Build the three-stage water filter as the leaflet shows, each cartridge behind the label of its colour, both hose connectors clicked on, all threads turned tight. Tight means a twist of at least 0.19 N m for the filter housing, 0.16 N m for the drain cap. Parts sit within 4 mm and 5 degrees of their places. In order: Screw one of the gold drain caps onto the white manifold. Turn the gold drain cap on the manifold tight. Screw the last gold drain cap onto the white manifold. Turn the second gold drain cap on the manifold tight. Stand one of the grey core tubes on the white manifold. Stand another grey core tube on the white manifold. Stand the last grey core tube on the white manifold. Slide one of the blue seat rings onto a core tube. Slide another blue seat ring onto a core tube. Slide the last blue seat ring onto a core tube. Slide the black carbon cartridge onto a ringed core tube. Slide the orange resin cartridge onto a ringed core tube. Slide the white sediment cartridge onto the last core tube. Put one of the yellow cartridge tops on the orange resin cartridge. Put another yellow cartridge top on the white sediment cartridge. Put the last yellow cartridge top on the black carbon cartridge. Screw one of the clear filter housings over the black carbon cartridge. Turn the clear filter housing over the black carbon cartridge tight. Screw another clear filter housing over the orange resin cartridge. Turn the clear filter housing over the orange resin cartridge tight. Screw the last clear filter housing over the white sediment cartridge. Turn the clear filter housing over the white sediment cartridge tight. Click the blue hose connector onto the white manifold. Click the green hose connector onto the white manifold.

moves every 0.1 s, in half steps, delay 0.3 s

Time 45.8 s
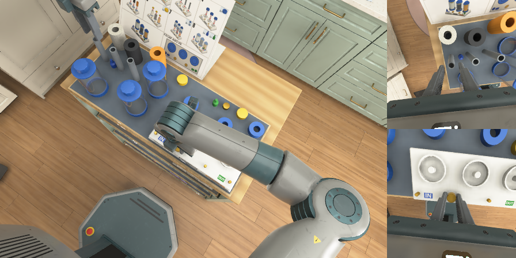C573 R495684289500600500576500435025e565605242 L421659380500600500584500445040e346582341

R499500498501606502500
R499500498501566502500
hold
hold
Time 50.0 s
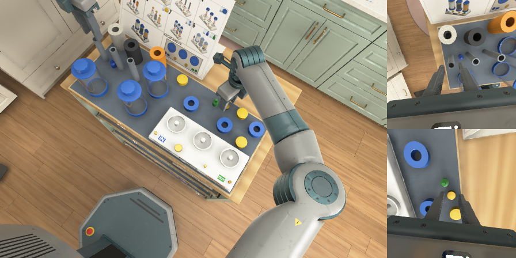C573 R539689333500600500575500567040e557607250 L421659380500600500584500445040e345584341

hold
hold
hold
R500498497500500500460
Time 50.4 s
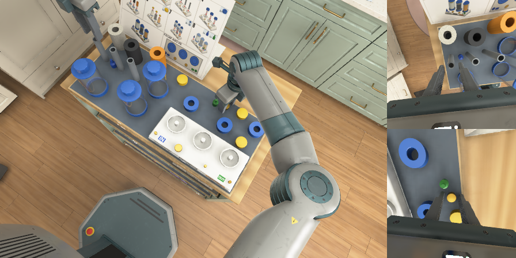C573 R539693332500600500575500566040e557610250 L421659380500600500584500445040e345584341

hold
hold
hold
R499492496500498500500
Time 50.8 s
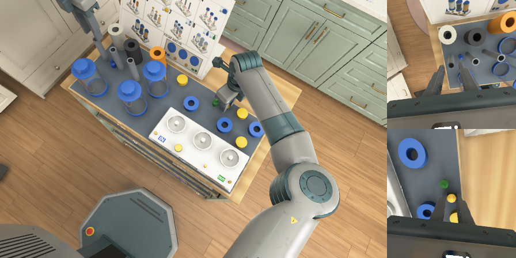C573 R539693332500600500575500566025e557610250 L421659380500600500584500445040e345584341

R497462490500492500500
R493428478500484500500
R484408449500460500500
R473412418500434500500e551450448
R463434392500412500500e557456436
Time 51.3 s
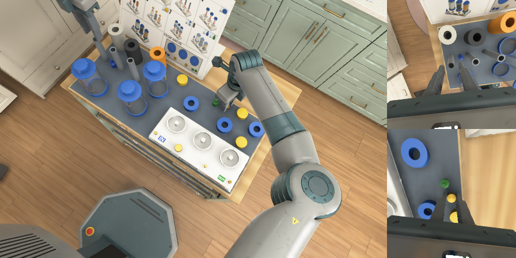C573 R538690332500600500573500568025e557609250 L421659380500600500584500445040e345584341

R459454380498402501500
R458474376497398502500
R457486377496396501500
R456494375497396500500
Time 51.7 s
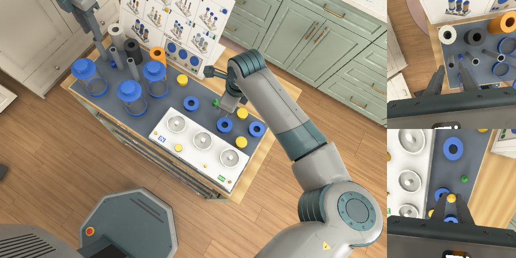C573 R534676318501600502541498591025e566600241 L421659379500600500584500445040e345583341

R456500375497396500500e534498442
R457506377498396501500e529498445
R458510381497400502500e524502452
R464512397497414502500e520504457
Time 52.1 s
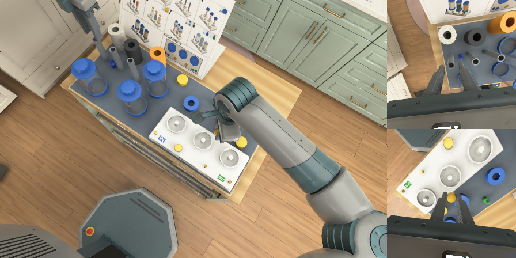C573 R526674297501600501479499598025e574598229 L421659380500600500584500445040e345584341

R473510418497434502500
R484506452498460501500
R492504476
hold
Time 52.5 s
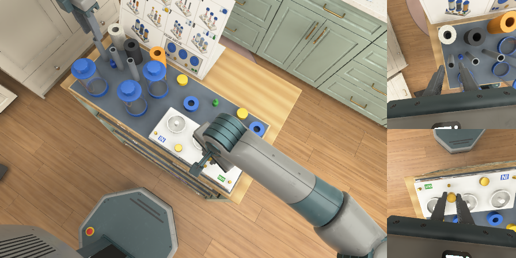C573 R519675278500600501430500571025e579598220 L421659379500600500584500445040e345584341

R499500496
hold
hold
hold
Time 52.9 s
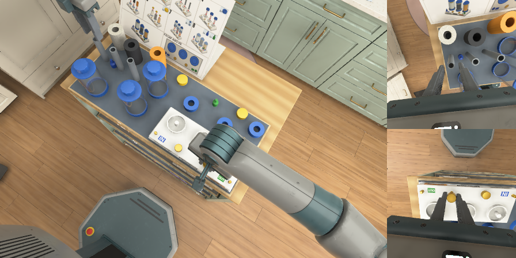C573 R518676274500600500421500562025e580598217 L421659380500600500584500445040e345583341

R499516498
R499532498
R499540498
R499534498
R499520498
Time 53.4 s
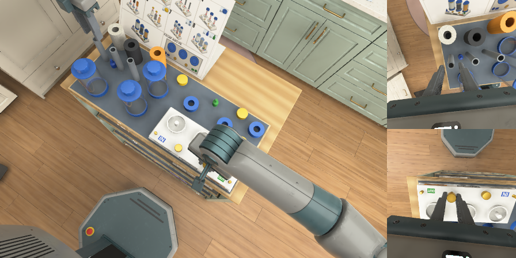C573 R518678274500600500421500562025e580598217 L421659379500600500584500445040e345583341

hold
hold
hold
R500502497500544500500
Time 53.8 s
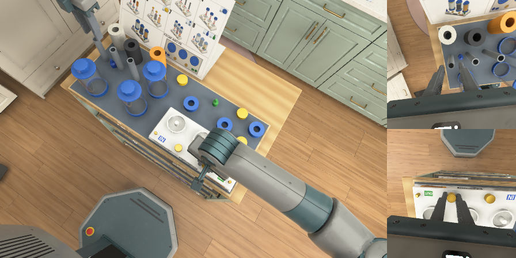C573 R518683274500600500421500562025e580602218 L421659380500600500584500445040e345583341

R500502497500586500500
R500502497500620500500
R500502497500628500500e499518498
R500502497500630500500
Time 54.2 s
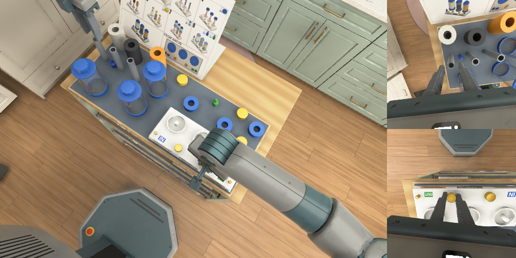C573 R518683274500600500430500571025e580603218 L421659380500600500584500445040e345583341

R500502497500632500500
R500502497500632500500
R500502497500632500500
R500502497500630500500e499520496
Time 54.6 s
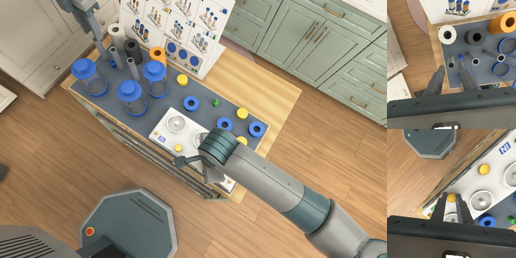C573 R518683274500600500498500600025e580606217 L421659380500600500584500445040e345583341

R499502496500630500500
R499502496500630500500
R499502496500630500500
R499502496501632502500e498522494
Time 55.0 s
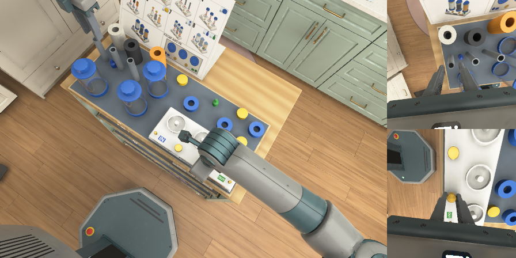C573 R518683274500600500570500572025e579609216 L421659380500600500584500445040e345583341

R499502496500632500500
R499502496500632500500
R499502496500630500500
R499502496501630502500
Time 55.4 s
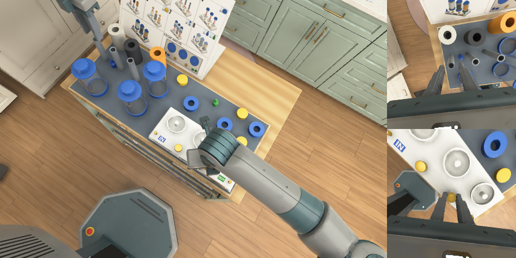C573 R518683274500600500600500501025e579613216 L421659380500600500584500445040e345583341

R499502496501630502500e495522496
R499502496501630502500
R498502497500630500500
R498502497501630502500
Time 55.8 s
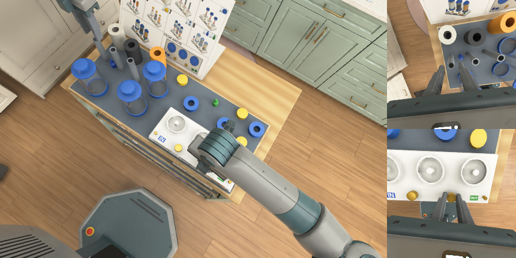C573 R518683274500600500571500430025e578617215 L421659380500600500584500445040e345583341

R498502497501624502500e495524496
R498502497501588502500
hold
hold
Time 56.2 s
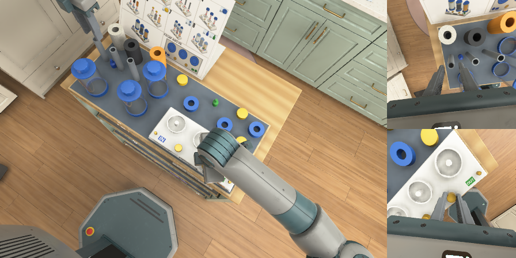C573 R518683274501600500501500400025e578621214 L421659380500600500584500445040e345583341

hold
hold
R498502497501502502511
hold
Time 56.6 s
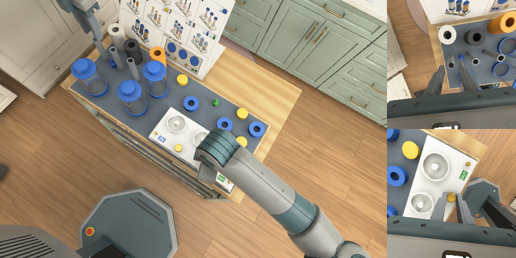C573 R518684274501600500473500404025e577622214 L421659380500600500584500445040e345583341

hold
R502498499500500500500
R500498497500476500500
R500498497500432500500
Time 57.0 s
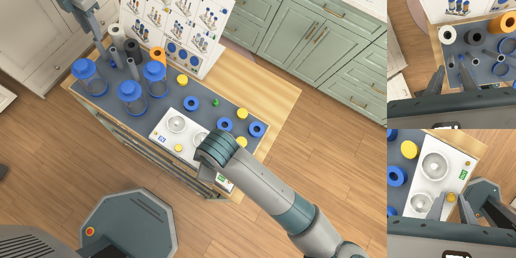C573 R517684274500600500472500404036e577623214 L421659380500600500584500445040e345583341

R500498497500394500500
R500498497500374500500
R500498497500368500500e505472506
R500498497500366500500
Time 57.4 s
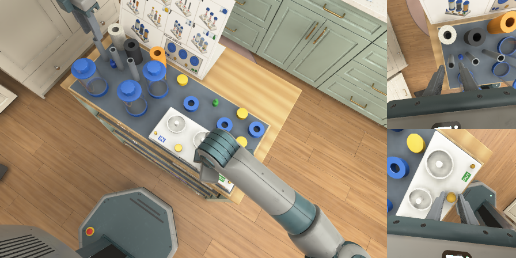C573 R517684274500600500495500400036e577622214 L421659380500600500584500445040e345583341

R500498497500366500500
R500498497500368500500
R499498498500368500500
R500498497500368500500e502474509
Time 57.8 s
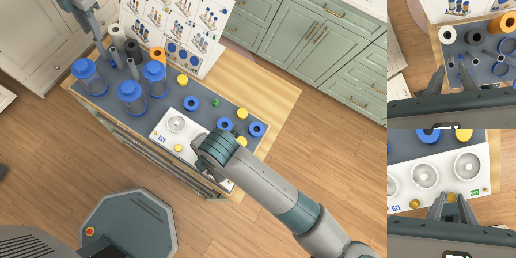C573 R517684274500600500568500427036e578618215 L421659380500600500584500445040e345583341

R500498497500368500500
R500498497500368500500
R500498497500366500500
R500498497500366500500
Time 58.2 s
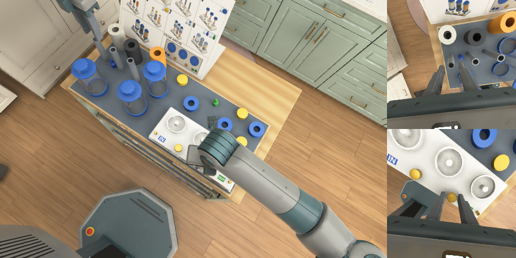C573 R517684274500600500600500498036e579614215 L421659380500600500584500445040e345583341

R500498497502366499500e500476507
R500498497502368499500
R499498498500368500500
R499498498500368500500
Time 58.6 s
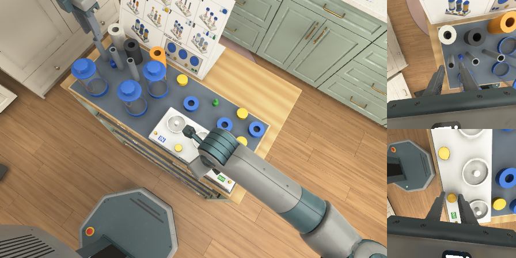C573 R518684274500600500570500571036e579610216 L421659380500600500584500445040e345583341

R499498498500368500500
R500498497500366500500
R500498497500366500500e501480504
R500498497500366500500
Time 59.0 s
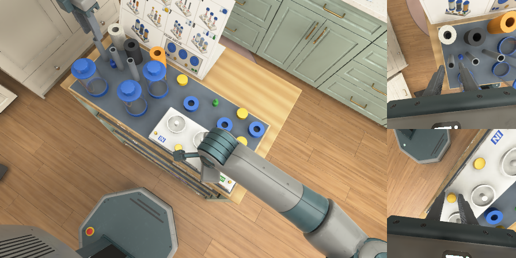C573 R517684274500600500497500600036e580607217 L421659380500600500584500445040e345583341

R500498497500368500500
R500498497500368500500
R500498497500368500500
R500498497500368500500e499480506
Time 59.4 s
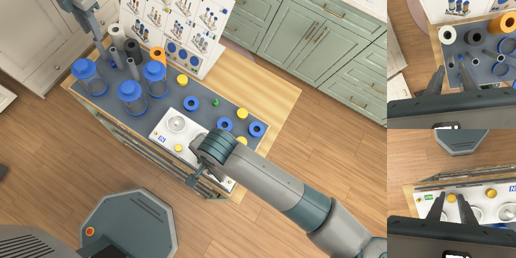C573 R517684274500600500425500566036e580603218 L421659380500600500584500445040e345583341

R499498498501392502500
R500498497500434500500
hold
R500498497500494500500
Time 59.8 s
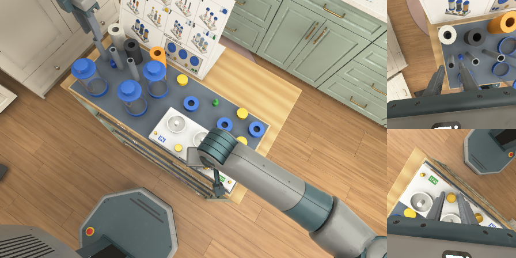C573 R517684274500600500400500493036e580601218 L421659380500600500584500445040e345583341

hold
hold
R500498497500500500464
hold
hold
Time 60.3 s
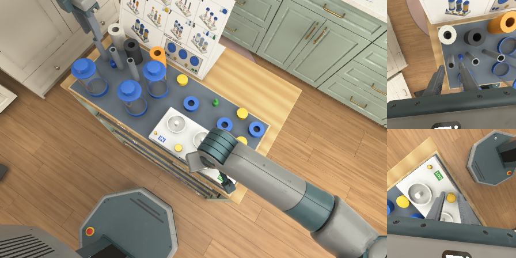C573 R517684274500600500404500473036e580599219 L421659380500600500584500445040e345583341

hold
R499498498500524500500
R499498498501568502500
R499498498501606502500
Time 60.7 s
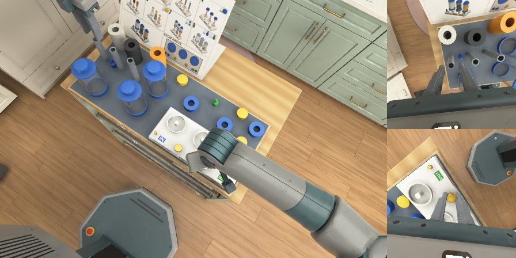C573 R518684274500600500404500473025e580599219 L421659380500600500584500445040e345583341

R499498498500626500500
R499498498500632500500e500518497
R499500498500634500500
R499500498500634500500
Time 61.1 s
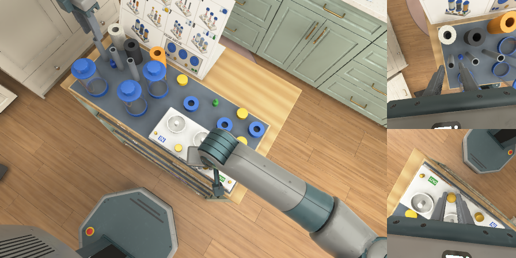C573 R518684274500600500401500515024e580600218 L421659380500600500584500445040e345583341

R500500497500632500500e499514498
R500500497500632500500
R500500497500632500500
R500500497500634500500
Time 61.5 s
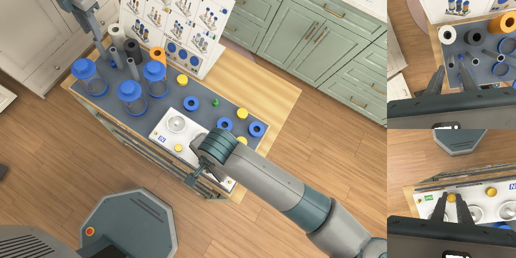C573 R517684274500600500443500582024e580604218 L421659380500600500584500445040e345583341

R500500497500634500500
R500500497500634500500
R500500497500632500500e497516500
R500500497500632500500
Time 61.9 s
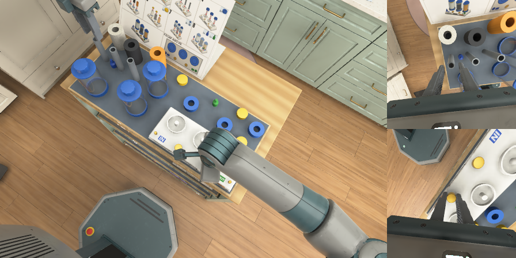C573 R517684274500600500520500598024e580607217 L421659380500600500584500445040e345583341

R499500496500634500500
R499500496500634500500
R499500496500634500500
R499500496500632500500
